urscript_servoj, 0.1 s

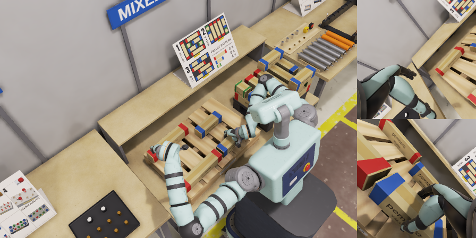R joints 91 39 -99 133 68 -109 156, 383 -50 151, 0 0 -100, 100 4 0, 63, tips 13 2 104, 17 78 106, 4 78 105. L joints 136 122 -90 122 130 -100 60, 396 400 495, 0 0 -100, -100 0 0, 81, tips 13 10 103, 18 -89 104, 3 -90 105. Torso joints 181. Base. Camera -234 722 1674, 50 -35 -80, -67 -74 -9
servoj([1.5817, 0.6883, -1.7359, 2.3266, 1.1838, -1.9023, 2.7173]) # right
rq_move(54) # right
set_thumb([0.013, 0.002, 0.104]) # right
set_index([0.017, 0.078, 0.106]) # right
set_middle([0.004, 0.078, 0.105]) # right
servoj([2.3812, 2.1252, -1.5717, 2.1284, 2.2754, -1.7482, 1.0539]) # left
rq_move(0) # left
set_thumb([0.013, 0.010, 0.103]) # left
set_index([0.018, -0.089, 0.104]) # left
set_middle([0.003, -0.090, 0.105]) # left
set_torso([0.181])
set_base([0.000, 0.000, 0.0000])

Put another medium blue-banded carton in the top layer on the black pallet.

rq_move(131) # right
set_thumb([0.013, 0.014, 0.104]) # right
set_index([0.017, 0.067, 0.106]) # right
set_middle([0.004, 0.066, 0.105]) # right
